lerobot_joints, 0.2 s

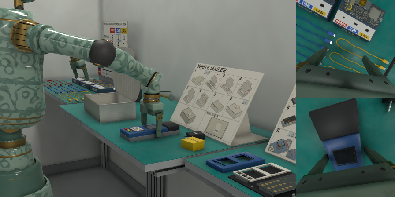R joints 84 56 -102 84 107 -79 50, 498 -379 21, -1 0 -100, 3 -100 0, 110. L joints 65 69 -60 59 100 -78 26, 524 635 106, 29 11 -95, 28 -96 -2, 110. Torso joints 322. Base. Camera -182 -1698 450, 44 88 -20, 89 -45 0
{"right_j1.pos": 84.2, "right_j2.pos": 56.0, "right_j3.pos": -102.2, "right_j4.pos": 83.8, "right_j5.pos": 107.4, "right_j6.pos": -78.9, "right_j7.pos": 50.1, "right_grip.pos": 100, "left_j1.pos": 65.2, "left_j2.pos": 68.7, "left_j3.pos": -59.8, "left_j4.pos": 58.9, "left_j5.pos": 100.0, "left_j6.pos": -78.2, "left_j7.pos": 26.3, "left_grip.pos": 100, "t1.pos": 321.6, "forward.pos": 0.0, "left.pos": 0.0, "turn_left.pos": 0.0}

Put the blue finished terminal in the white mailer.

{"right_j1.pos": 84.3, "right_j2.pos": 56.3, "right_j3.pos": -102.2, "right_j4.pos": 84.4, "right_j5.pos": 106.7, "right_j6.pos": -78.6, "right_j7.pos": 50.5, "right_grip.pos": 64, "left_j1.pos": 65.2, "left_j2.pos": 68.8, "left_j3.pos": -59.8, "left_j4.pos": 58.9, "left_j5.pos": 100.0, "left_j6.pos": -78.1, "left_j7.pos": 26.3, "left_grip.pos": 100, "t1.pos": 321.6, "forward.pos": 0.0, "left.pos": 0.0, "turn_left.pos": 0.0}
